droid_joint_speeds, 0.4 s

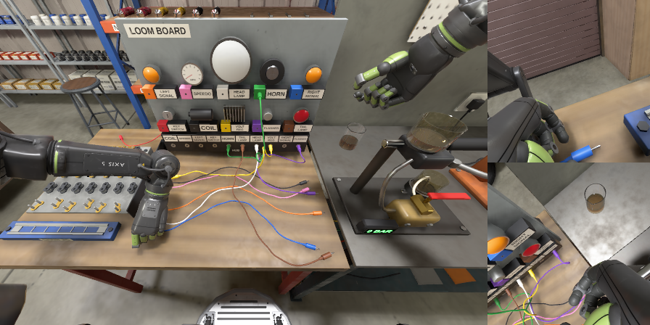R joints 104 61 -68 98 -76 95 -63, 475 -237 348, 8 81 -58, 45 -55 -71, 11, tips 18 28 106, 17 65 108, 6 44 74, -10 40 66, -21 39 60. L joints 97 43 -125 107 -69 94 68, 307 291 15, 0 39 -92, 100 4 1, 11, tips 18 -28 106, 18 -65 108, 6 -43 74, -10 -40 66, -21 -39 60. Torso joints 423. Base. Head 0 47. Camera 102 -1 531, 68 0 -73, 0 -100 0

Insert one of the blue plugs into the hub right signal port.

[0.00, 0.00, 0.00, 0.00, 0.00, 0.00, 0.00, 0.88, 0.000, 0.000, 0.000, 0.000, 0.000, 0.000, 0.000, 0.000, 0.000, 0.000, 0.000, 0.000, 0.000, 0.000, 0.000, -0.01, 0.05, -0.03, 0.00, -0.03, 0.01, -0.04, 0.88, 0.000, 0.000, 0.000, 0.000, 0.000, 0.000, 0.000, 0.000, 0.000, 0.000, 0.000, 0.000, 0.000, 0.000, 0.000, 0.000, 0.000, 0.000, 0.000, 0.00, 0.00]
